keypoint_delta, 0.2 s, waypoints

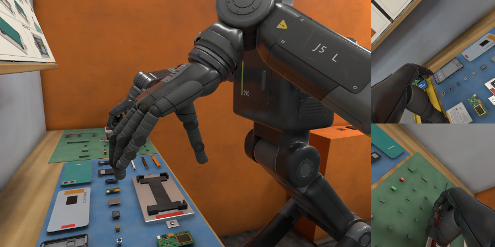R -254 262 952, 0 100 7, -95 2 -30, 4, tips 18 33 106, 18 61 107, 7 43 74, -10 40 66, -22 39 60. L -28 129 324, 0 100 0, 95 0 30, 96, tips 15 12 123, 21 -106 124, 4 -106 125, -13 -107 122, -28 -104 102. Base. Camera 316, 1 23 97, 100 -3 0

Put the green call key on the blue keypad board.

R506503453495500492495499492t500500500i500500500m500500500r500500500l501500499 L500500500500500500500500500 B500500500
